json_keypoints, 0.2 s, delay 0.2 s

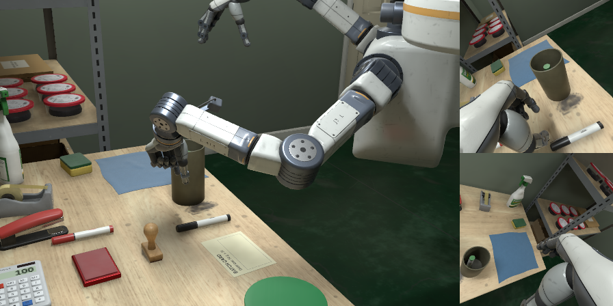R 438 63 399, 0 0 -100, 100 0 0, 96, tips 15 -12 123, 21 106 124, 4 106 125, -13 107 122, -28 104 102. L 453 308 137, -16 -18 -97, -71 70 -1, 20, tips 15 -22 124, 16 -71 125, 6 -43 74, -10 -41 66, -21 -39 59. Camera 12 1280 624, 29 -88 -38, -95 -32 2
{"right": {"points": [438.3, 62.5, 519.4, 380.3, 62.6, 399.4, 496.3, 62.5, 399.4], "thumb": [14.9, -12.0, 123.1], "index": [21.1, 105.6, 124.2], "middle": [3.9, 106.3, 125.3], "ring": [-12.6, 106.7, 121.6], "little": [-28.2, 104.3, 102.2]}, "left": {"points": [472.0, 328.6, 253.9, 438.7, 321.5, 137.1, 467.1, 293.6, 137.5], "thumb": [15.3, -22.3, 124.2], "index": [15.6, -70.7, 125.1], "middle": [6.1, -43.5, 74.2], "ring": [-9.7, -40.6, 66.2], "little": [-21.0, -38.9, 59.4]}}

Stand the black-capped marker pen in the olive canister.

{"right": {"points": [438.3, 62.7, 519.4, 380.3, 62.7, 399.4, 496.3, 62.6, 399.4]}, "left": {"points": [467.5, 336.7, 177.8, 435.0, 332.9, 60.6, 462.6, 304.2, 60.6], "thumb": [15.4, -22.1, 124.3], "index": [15.5, -70.8, 125.0], "middle": [6.1, -43.4, 73.7], "ring": [-9.7, -40.6, 66.3], "little": [-21.4, -39.5, 59.0]}}
